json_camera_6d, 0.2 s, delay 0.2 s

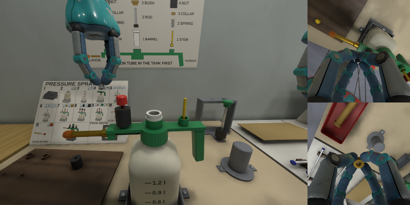R 276 -16 174, 0 96 29, 14 -29 95, 12, tips 0 -12 123, 12 0 123, 0 13 123, -13 0 123. L -106 -48 216, -1 96 29, 25 -28 93, 8, tips 0 9 123, 11 0 123, 0 -12 123, -10 0 123. Base. Head 22 17. Camera 322, 0 -96 -30
{"right": {"position": [0.276, -0.016, 0.174], "rotation": [-0.991, -0.041, 0.131, 0.137, -0.289, 0.948], "gripper": 0.012, "thumb": [0.000, -0.012, 0.123], "index": [0.012, 0.000, 0.123], "middle": [0.000, 0.013, 0.123], "ring": [-0.013, 0.000, 0.123]}, "left": {"position": [-0.106, -0.048, 0.216], "rotation": [-0.967, -0.078, 0.241, 0.253, -0.276, 0.927], "gripper": 0.008, "thumb": [0.000, 0.009, 0.123], "index": [0.011, 0.000, 0.123], "middle": [0.000, -0.012, 0.123], "ring": [-0.010, 0.000, 0.123]}, "base": [0.000, 0.000, 0.000], "head": [0.376, 0.300]}

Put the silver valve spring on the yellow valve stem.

{"right": {"position": [0.276, -0.017, 0.174], "rotation": [-0.991, -0.041, 0.131, 0.137, -0.288, 0.948], "gripper": 0.000, "thumb": [0.000, -0.005, 0.120], "index": [0.002, -0.002, 0.118], "middle": [0.001, 0.003, 0.118], "ring": [-0.003, -0.002, 0.118]}, "left": {"position": [-0.006, -0.053, 0.206], "rotation": [-0.847, -0.157, 0.507, 0.531, -0.241, 0.812], "gripper": 0.000, "thumb": [0.000, 0.003, 0.120], "index": [0.000, 0.000, 0.116], "middle": [0.000, -0.003, 0.118], "ring": [0.000, 0.000, 0.118]}, "base": [0.000, 0.000, 0.000], "head": [0.376, 0.300]}
